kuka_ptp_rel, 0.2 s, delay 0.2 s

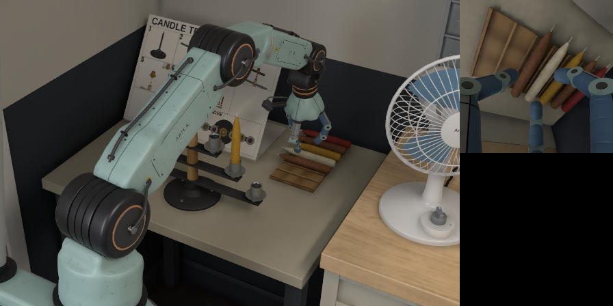R joints 7 48 59 3 54 -8, 659 -78 83, 15 0 -99, 99 -1 15, 51, tips 0 -34 146, 29 17 147, -29 17 146. Torso joints 222. Base. Camera -771 -627 1039, 74 39 -55, 48 -88 2

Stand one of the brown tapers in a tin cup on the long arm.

PTP_REL {A1 -0.16, A2 1.73, A3 0.78, A4 0.16, A5 -2.50, A6 -0.79}
GRIP(51.3)
